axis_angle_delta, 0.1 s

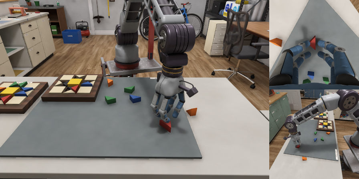R 975 -14 72, 0 0 -100, 40 -92 0, 20, tips 19 -18 146, 18 18 146, -18 18 146, -18 -18 146. Camera 1404 -242 443, -83 22 -50, 26 97 0

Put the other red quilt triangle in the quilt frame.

position: 0.0 0.0 -0.4; rotation: 0.27 -0.71 -0.65 0.1; gripper: 2.0; thumb: 0.0 0.1 0.0; index: 0.0 0.0 0.0; middle: 0.0 0.0 0.0; ring: 0.0 0.0 0.0
